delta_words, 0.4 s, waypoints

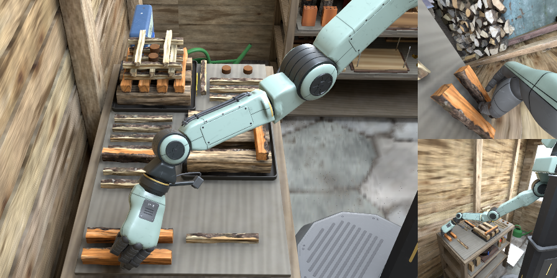R -173 970 658, -50 86 0, -1 0 -100, 19, tips 19 29 149, 20 82 150, 8 52 89, -13 48 80. Base. Camera 1015, 1 69 73, 100 -1 0

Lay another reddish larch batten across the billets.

R down 7 tipaway 0 close 6t501505500i501492499m500500500r500500499 B500500500
